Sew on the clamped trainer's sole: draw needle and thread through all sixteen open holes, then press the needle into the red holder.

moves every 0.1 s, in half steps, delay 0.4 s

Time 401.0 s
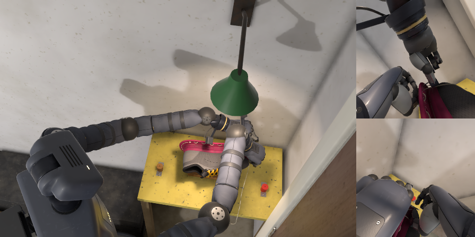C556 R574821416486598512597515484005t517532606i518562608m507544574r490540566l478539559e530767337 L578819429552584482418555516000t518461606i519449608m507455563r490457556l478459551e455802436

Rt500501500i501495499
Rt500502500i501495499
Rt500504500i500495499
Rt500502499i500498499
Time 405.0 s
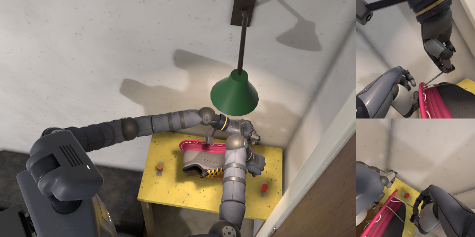C556 R572819401487598513597515484000t518539606i519551608m506544568r490541561l479540555e540768316 L578819429552584482418555516005t517467606i518438608m506457574r490460566l479461559e455802436

R485414486524500495500e509478452 L504494501500496500500
R487414488524502495500e507476458 L514486501501490498500
R488416486522502494500 L522478501503486500500
R488414486522500494500 L526476502503484500500
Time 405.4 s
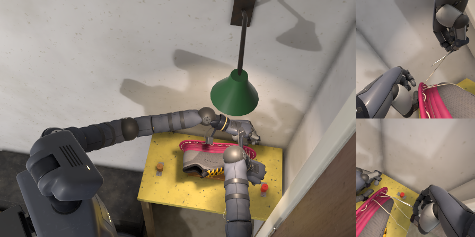C556 R569806393490597524598514485000t518539606i519551608m506544568r490541561l479540555e543764303 L578819429552584482418555515005t517467606i518438608m506457574r490460566l478461559e455802436

R487416488524500495500 L524478501503484500500
R487414488524500495500 L522480501501486498500
R486414485522500494500 L514484501500490500500e512490494
R484416485522500494500 L506492499500494500500e506492499
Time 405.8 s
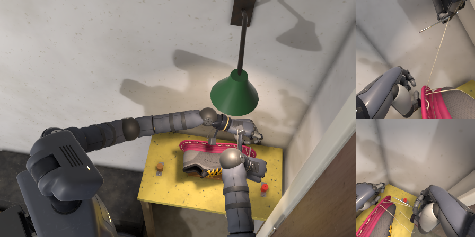C556 R566788391494591541598512487000t518539606i519551608m506544568r490541561l479540555e545759295 L581816429553584487417555510005t517467606i518438608m506457574r490460566l478461559e458801435

R485416484524500495500
R486418479524500495500
R486418472522500497500e496478465 L500500500
R485418466521500496500
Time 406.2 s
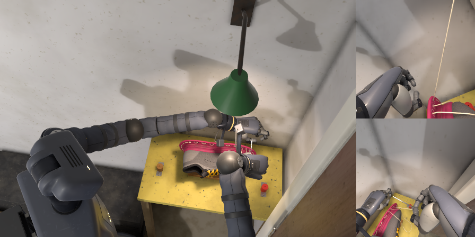C556 R564769389498583556599510488000t518539606i519551608m506544568r490541561l479540555e545755289 L585812430554584492416555502005t517467606i518438608m506457574r490460566l478461559e461799433

R482420464521500496500
R482424461521500496500
R484426458522500497500
R482426457522500497500
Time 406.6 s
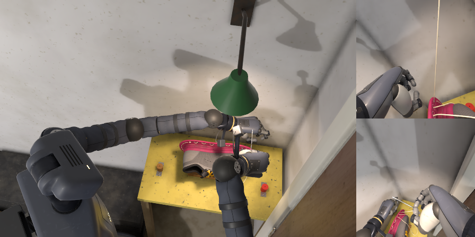C556 R561751384501572569599509490000t518539606i519551608m506544568r490541561l479540555e544751281 L586812430555583492416555502005t517467606i518438608m506457574r490460566l478461559e461799433

R481426456521500496500
R482426454521500496500e489486462
R482426457520500497500e489484464
R482426457520500497500e490486467
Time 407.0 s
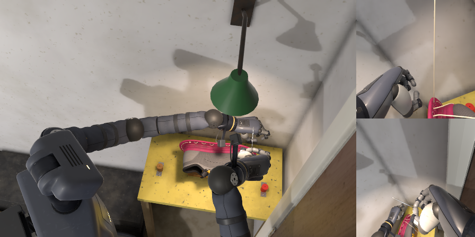C556 R557734377503560580599507491000t517539606i519551608m506544568r490541561l479540555e543749274 L586812430555583492416555502005t517467606i518438608m506457574r490460566l478461559e461799433

R482426457522500497500e489488472
R482426457522500497500e490492473
R482426457521498496500e490488477
R482426457521500496500e490486477
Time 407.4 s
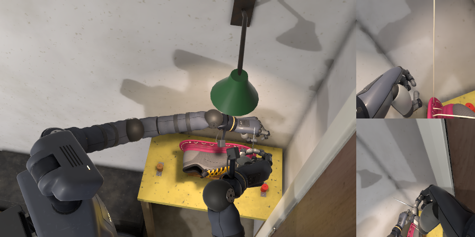C556 R554718367505547588599506492000t517539606i519551608m506544568r490541561l479540555e540746266 L586812430555583492416555502005t517467606i518438608m506457574r490460566l478461559e461799433

R482426457521500496500
R482426457521500496500
R483428460520500497500
R484428461522500497500
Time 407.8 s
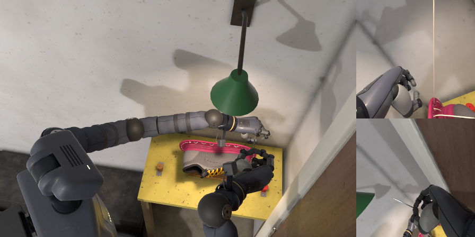C556 R550701359505532595600504493000t517539606i519551608m506544568r490541561l479540555e538743261 L586812430555583492416555502005t517467606i518438608m506457574r490460566l478461559e461799433

R483428460522500497500
R482426457521500496500
R482426457521500496500
R480424457522500497500e492478494
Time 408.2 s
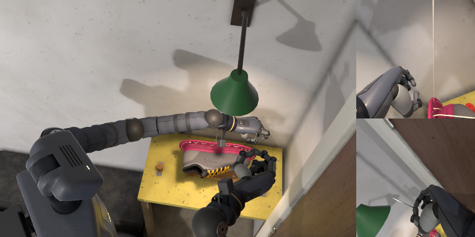C556 R547685350506516598600503493000t517539606i519551608m506544568r490541561l479540555e537741259 L586812430555583492416555502005t517467606i518438608m506457574r490460566l478461559e461799433

R481424456522500497500i501493495m500500501r500500501l500500501
R481424456521500496500
R480426457521500496500t502505498i502492495m501500500r499500500l500500499
R481426458521500496500
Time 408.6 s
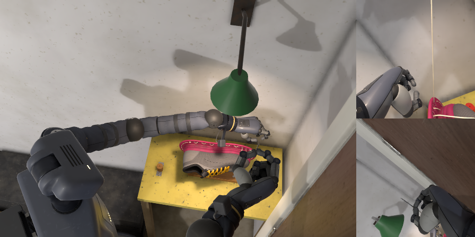C556 R544669341506500600600501494000t517540606i519552609m506544568r490541561l479540555e535737258 L586813430555583492416555502005t517467606i518438608m506457574r490460566l478461559e461799433

R483430460521500496500
R485440466520500497500t501504498i498496497m500500499r500500499
R488450473517500498500
R493464480511500498500
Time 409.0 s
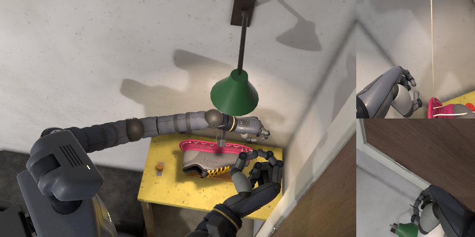C556 R540652332506484599600500494000t517539606i521550608m507544569r490541561l479540555e534731259 L586812430555583492416555502005t517467606i518438608m506457574r490460566l478461559e461799433

R496478489506500499500t503504498i501496497m499500501r500500501l501500501
R498490496
hold
hold
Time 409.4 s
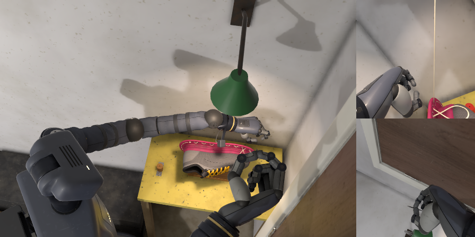C556 R537639325505471596600498494000t516539606i519550608m507544568r490541560l478540554e534727261 L585812430555583492416555502005t517467606i518438608m506457574r490460566l478461559e461799433

hold
hold
R500502500
hold
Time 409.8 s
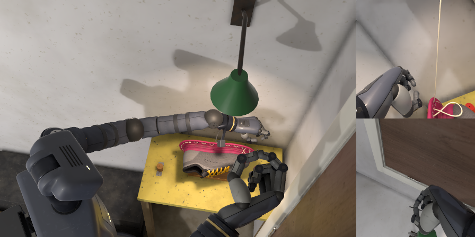C556 R537637324505470595600498494000t516539606i519550608m506544569r490541561l479540555e533726261 L585812430555583492416555502005t517467606i518438608m506457574r490460566l478461559e461799433

hold
R499500502
hold
hold
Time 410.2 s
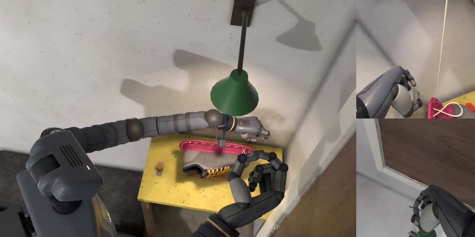C556 R537637324505470595600498494000t516539606i519550608m506544569r490541561l479540555e534727261 L585812430555583492416555502005t517467606i518438608m506457574r490460566l478461559e461799433

hold
hold
hold
hold
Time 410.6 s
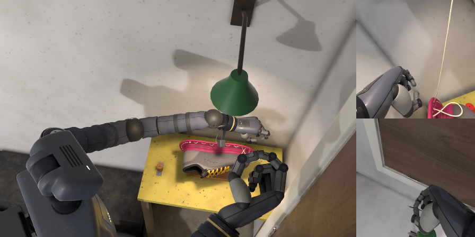C556 R537637324505470595600498494000t516539606i519550608m506544569r490541561l479540555e534727261 L585812430555583492416555502005t517467606i518438608m506457574r490460566l478461559e461799433

hold
hold
hold
hold
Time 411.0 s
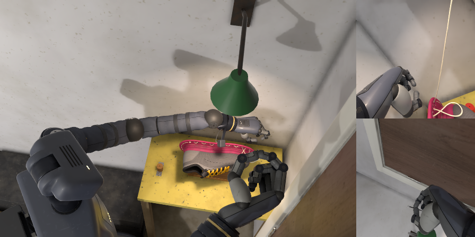C556 R537637324505470595600498494000t516539606i519550608m506544569r490541561l479540555e534727261 L585812430555583492416555502005t517467606i518438608m506457574r490460566l478461559e461799433

hold
hold
hold
hold
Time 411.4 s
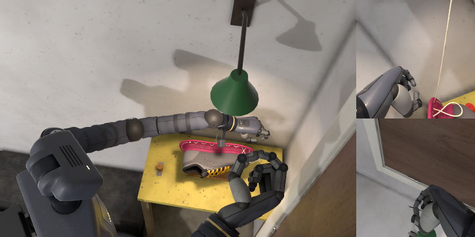C556 R537637324505470595600498494000t516539606i519550608m506544569r490541561l479540555e534727261 L585812430555583492416555502005t517467606i518438608m506457574r490460566l478461559e461799433

hold
hold
hold
R500500500506502499500
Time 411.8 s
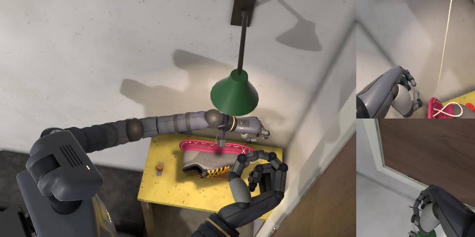C556 R537637324505470595600498494000t516539606i519550608m506544569r490541561l479540555e534727261 L585812430555583492416555502005t517467606i518438608m506457574r490460566l478461559e461799433

R500500500514502498500
R500500500521500496500e504524491
R500502500525500496500
R500502500528500496500
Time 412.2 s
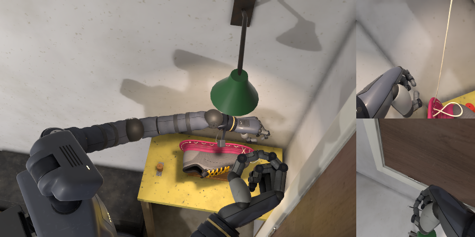C556 R537637324506468595600498493000t516539606i519550608m506544569r490541561l479540555e534727261 L585812430555583492416555502005t517467606i518438608m506457574r490460566l478461559e461799433

R497500500526500495500
R499500502521500496500
R499498502515498496500
R497494498510498497500
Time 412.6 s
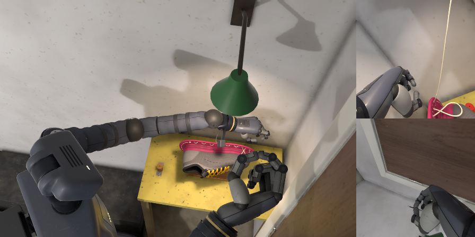C556 R537637324505452587600497492000t516539606i519550608m506544569r490541561l479540555e535733260 L585812430555583492416555502005t517467606i518438608m506457574r490460566l478461559e461799433

R498488493506500499500
R497484490506500499500
R494484491506500499500
R494484491506500499500
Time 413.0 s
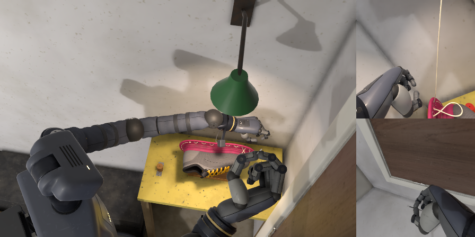C556 R536636324503441581600495492000t516539606i519550608m506544569r490541561l479540555e537736261 L586812430555583492416555502005t517467606i518438608m506457574r490460566l478461559e461799433

R496482492506500499500
R496482492508500499500
R496484492508500499500
R496484492506500499500
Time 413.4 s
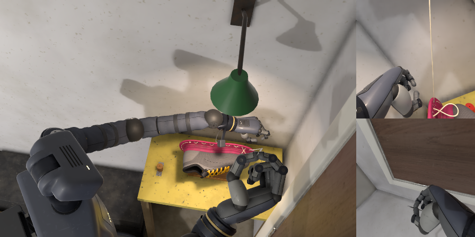C556 R536632321503438578600495492000t516539606i519550608m506544569r490541561l479540555e537735262 L585812430555583492416555502005t517467606i518438608m506457574r490460566l478461559e461799433

R494484491506500499500
R494484491506500499500
R496486492506500499500
R498490496
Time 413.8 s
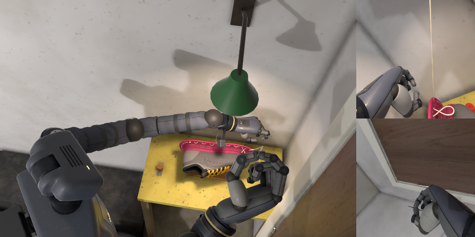C556 R535629320502434575600494492000t516539606i519550608m506544569r490541561l479540555e537733264 L585812430555583492416555502005t517467606i518438608m506457574r490460566l478461559e461799433

R498496499
hold
hold
hold
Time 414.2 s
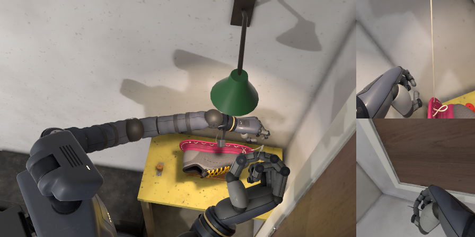C556 R534626318502431573599494492000t516539606i519550608m506544569r490541561l479540555e537732265 L585812430555583492416555502005t517467606i518438608m506457574r490460566l478461559e461799433

hold
hold
hold
hold
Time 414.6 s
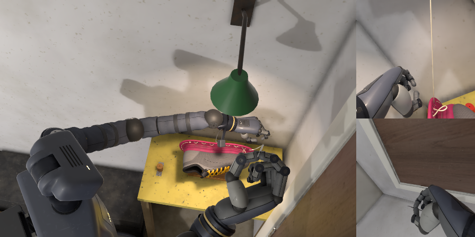C556 R534626318502431573599494492000t516539606i519550608m506544569r490541561l479540555e537732265 L585812430555583492416555502005t517467606i518438608m506457574r490460566l478461559e461799433

hold
hold
hold
hold
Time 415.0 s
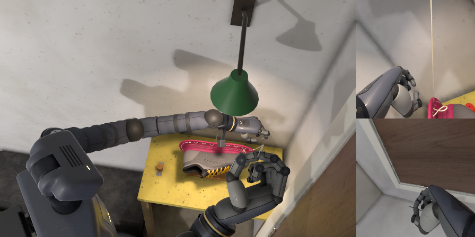C556 R534626318502431573599494492000t516539606i519550608m506544569r490541561l479540555e537732265 L585812430555583492416555502005t517467606i518438608m506457574r490460566l478461559e461799433

hold
hold
hold
hold
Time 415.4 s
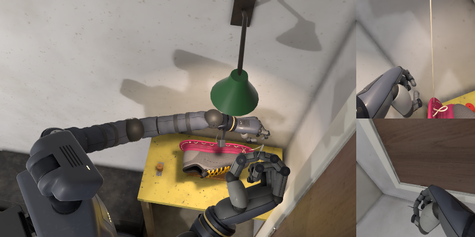C556 R534626318502431573599494492000t516539606i519550608m506544569r490541561l479540555e537732265 L585812430555583492416555502005t517467606i518438608m506457574r490460566l478461559e461799433

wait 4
R498492496
R496486492501500498500e495490496
R494482491503500500500e495488496
R496480489503502500500
R494480491
R494482491503500500500
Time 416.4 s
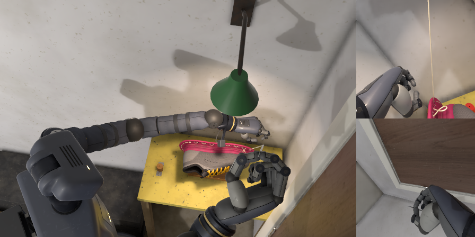C556 R534624317502431573599494492000t516539606i519550608m506544569r490541561l479540555e537731265 L586812430555583492416555502005t517467606i518438608m506457574r490460566l478461559e461799433

R494482491
R496482489503500500500
R496482489
R496484492
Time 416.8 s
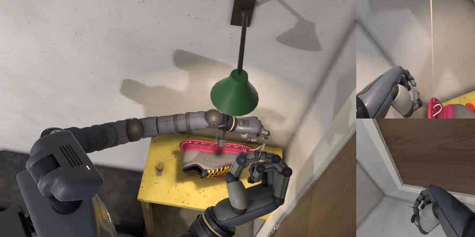C556 R533620315502430571599494491000t516539606i519550608m506544569r490541561l479540555e536728266 L585812430555583492416555502005t517467606i518438608m506457574r490460566l478461559e461799433

hold
R497498498
hold
hold
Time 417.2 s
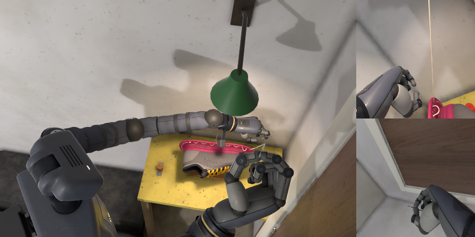C556 R533617313502429571599494491000t516539606i519550608m506544569r490541561l479540555e535725267 L586812430555583492416555502005t517467606i518438608m506457574r490460566l478461559e461799433

hold
hold
hold
R498498499
